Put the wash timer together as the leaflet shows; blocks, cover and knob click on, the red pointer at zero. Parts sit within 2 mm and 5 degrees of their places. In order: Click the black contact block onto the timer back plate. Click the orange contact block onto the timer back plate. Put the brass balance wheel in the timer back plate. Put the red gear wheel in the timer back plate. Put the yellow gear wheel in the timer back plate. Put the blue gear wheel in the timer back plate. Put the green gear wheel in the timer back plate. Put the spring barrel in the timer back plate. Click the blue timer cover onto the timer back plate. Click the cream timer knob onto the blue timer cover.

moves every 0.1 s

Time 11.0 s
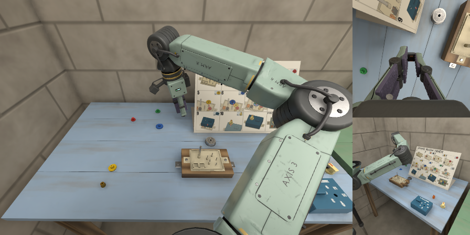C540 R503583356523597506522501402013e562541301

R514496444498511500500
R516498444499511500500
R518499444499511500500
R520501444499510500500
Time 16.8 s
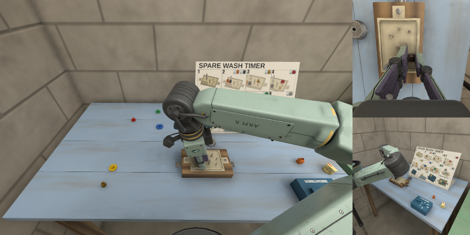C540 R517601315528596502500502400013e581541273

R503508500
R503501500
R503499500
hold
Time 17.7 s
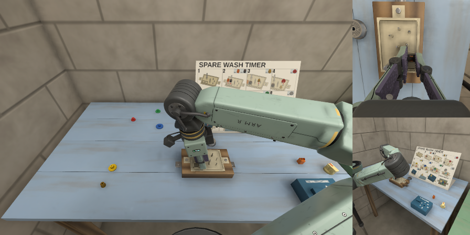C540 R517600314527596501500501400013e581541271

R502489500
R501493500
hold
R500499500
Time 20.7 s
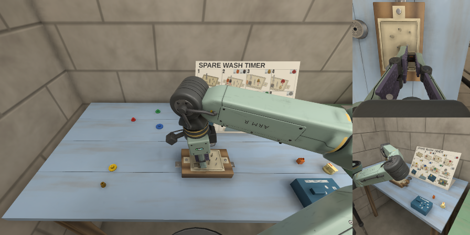C540 R517599315522597502499502400013e583544269

R500518499
R500518499
R501516499
R502504500
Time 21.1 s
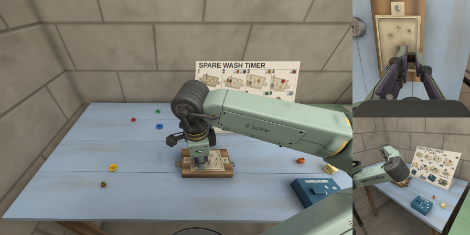C540 R517601314520598503500503400013e583545269

R502499501
R502497500
hold
hold
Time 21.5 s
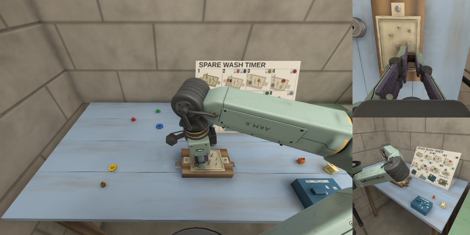C540 R517600314520598502500502400013e583545268

hold
R501499500501501503500
R501498500502501506500
R500499500
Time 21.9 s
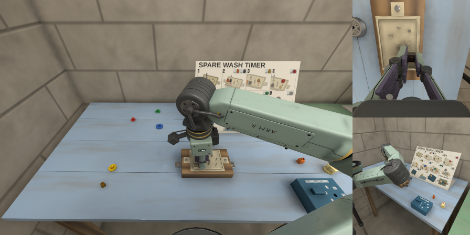C540 R517599314515599503499504400013e584547266

R500502500500500502500
R499505500
R500507500
R500510500
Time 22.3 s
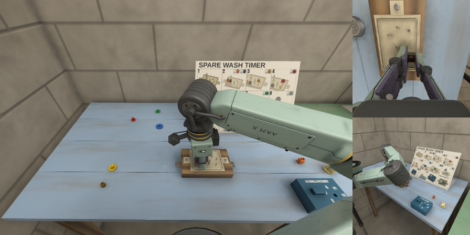C540 R517601314515599503499504400013e585548266

R500513500
R500513500
R500512500
R500505500
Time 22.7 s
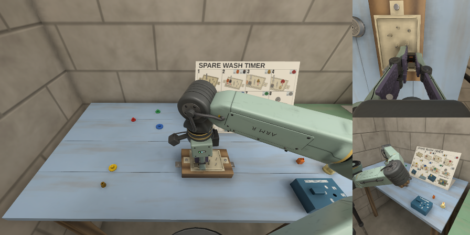C540 R517601314515599504498504400013e585548266

R500498500
R500497500
hold
hold
R499498500500500500510
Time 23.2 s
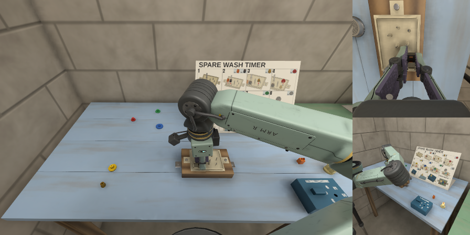C540 R517601314515599503499503400013e585548265

R499500500500500500504
hold
R500501500
hold
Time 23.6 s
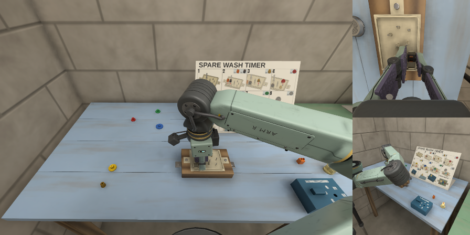C540 R517601314515599503499503400017e585548266

hold
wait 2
R502488500
R506476500
R523473502500500501500
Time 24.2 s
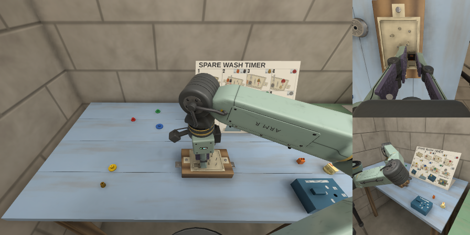C540 R518596314515599503499503400017e585547264

R541478504e507496459
R553485505500500502500e506498451
R555490505500500502509e502494452
R556495506499499502500e503503461
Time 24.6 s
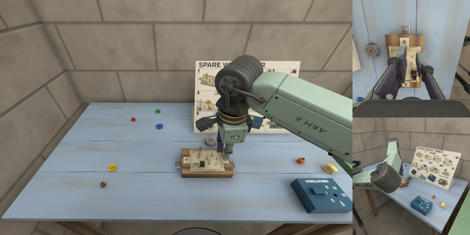C540 R537589316512599503499503400018e587546247

R557496506499499502500e500500466
R557499505499499502500e498499471
R557500505500499501500e499503478
R556501506500499502500
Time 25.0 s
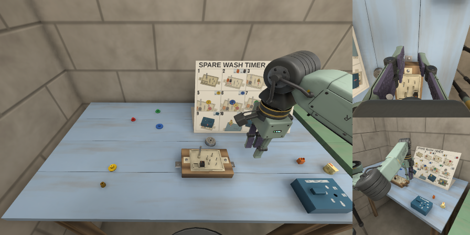C540 R560588318508600502500502400026e587547235

R556503506e500504489
R556505506499500502500e498496491
R556506505500499502500e499498496
R556508506500499502500e503508502
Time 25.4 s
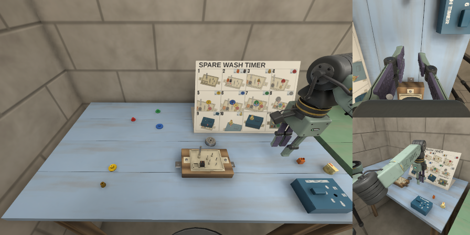C540 R583589320504600501501501400026e587548232

R555512506500499502500
R552516506499499501500
R545519506499499501500
R532521505
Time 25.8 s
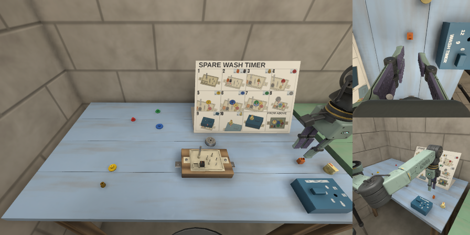C540 R604595322500600500502500400026e589554235

R519521503
R507513502
hold
R500501501500500500500
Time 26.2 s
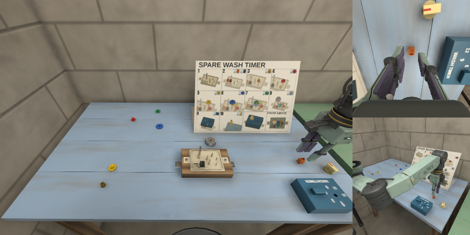C540 R609601323500600500502500400026e590557236

hold
hold
R499507500
R498514499500501500500
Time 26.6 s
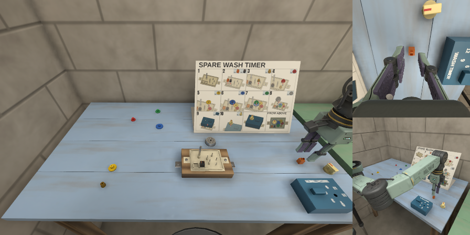C540 R609602323500600500502500400026e590557236

R499518499
R500517500
R500513500
R500508500
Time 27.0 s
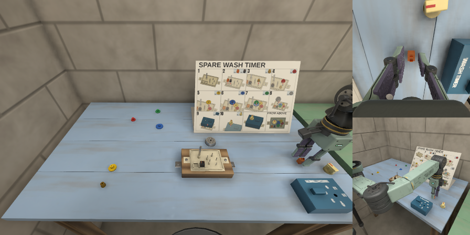C540 R609608323500600500501500400026e591561235

R500503500
hold
hold
R500500500500500500474
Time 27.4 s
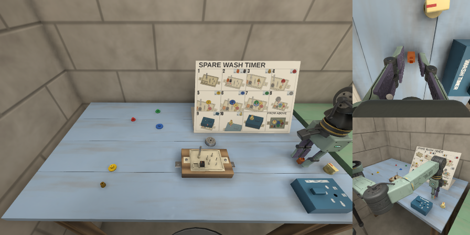C540 R609609323500600500501500400026e591561235

hold
hold
hold
hold
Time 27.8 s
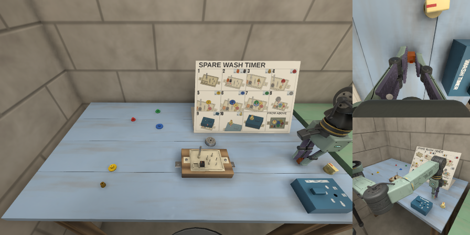C540 R609609323500600500501500400014e591561235

hold
hold
hold
hold
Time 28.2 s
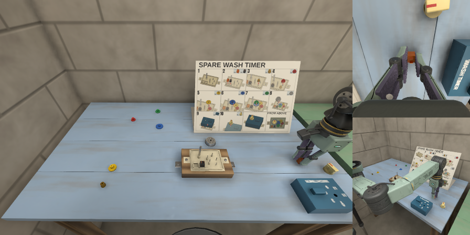C540 R609609323500600500501500400013e591561235

hold
R495487500
R488474499
R472466498
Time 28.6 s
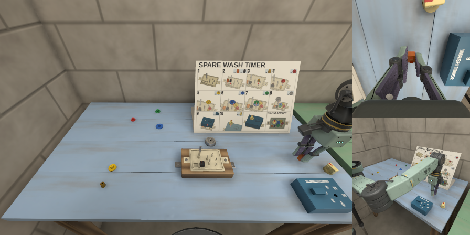C540 R606602322500600500501500400013e591558235

R458469496
R447475495500501500500
R444481495
R441486495
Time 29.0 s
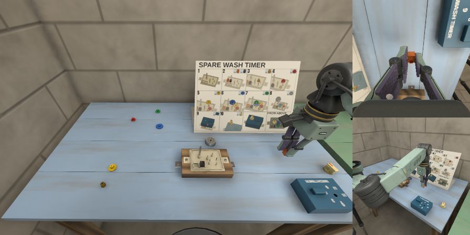C540 R585593321501600501500501400013e589552232

R441489495
R440491495
R439492495
R439494495500501502500
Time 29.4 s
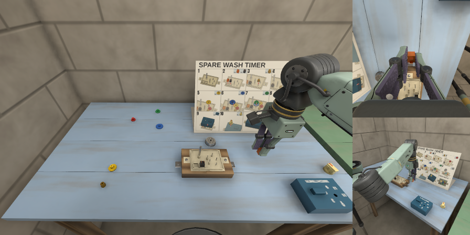C540 R560589318501600500500500400013e587546233

R439496495
R439498495e494482516
R439499495e494483521
R439500495e499496532
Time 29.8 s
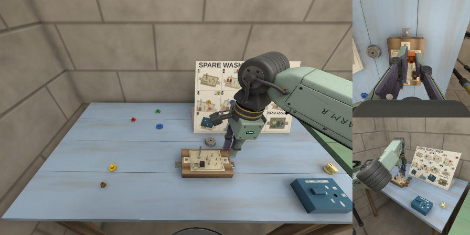C540 R536588316501600500499500400013e585540240

R440502495e499501539
R443506495e499507545
R449511496499501501500e498504541
R468518498
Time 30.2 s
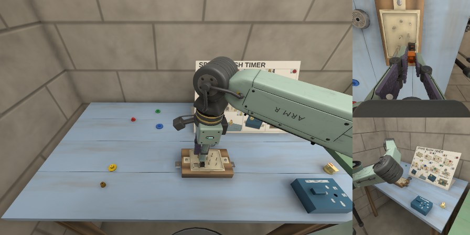C540 R514591314500600500499500400013e584540256

R487522499
R498516500
R500507500
hold
hold
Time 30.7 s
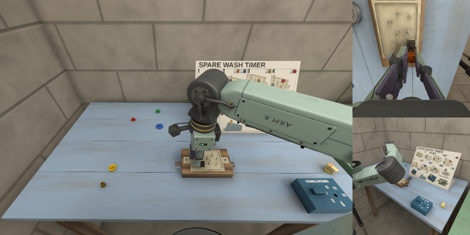C540 R513597314500600500499500400013e584542259

R501501500
R501503501
R500504501
R500505500
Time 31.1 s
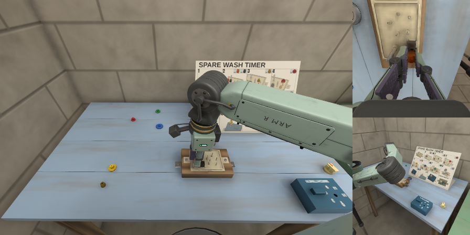C540 R513598315500600499499499400013e584542259

hold
R500503499
R499504499
R500506500
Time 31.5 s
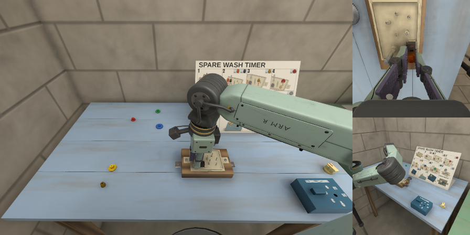C540 R513599314500600500499500400013e585543259

R500507500
R500509500
R500511500
R500510500
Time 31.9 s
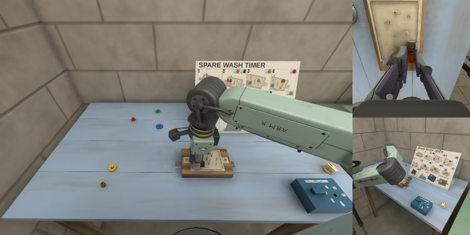C540 R513601315500600500499500400013e585543260

R501509500
R501508500
R501504500
R501499500
R501498500
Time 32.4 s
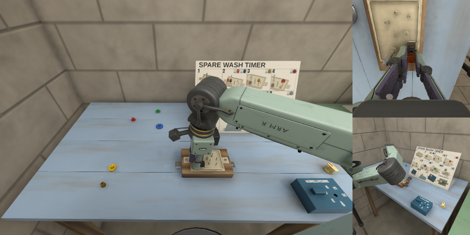C540 R513601314500600500499500400013e585543259

hold
hold
R501499500500500500510
R501500500500500500504
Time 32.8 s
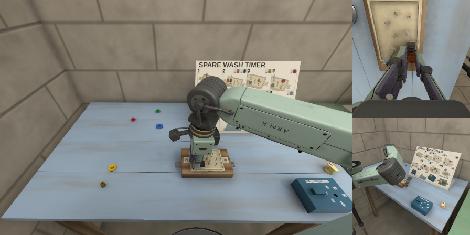C540 R513601314500600500499500400016e585543259

hold
hold
hold
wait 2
R499488500
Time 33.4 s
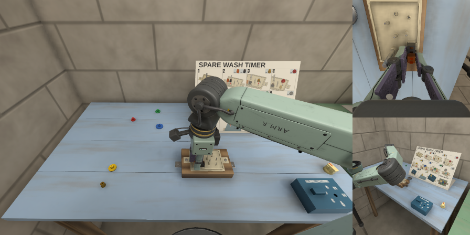C540 R513601314500600500499500400017e585544259

R494477499
R478476496500501500500e494496521
R461482494500502500505e488495537
R450490493500502500500e482496550
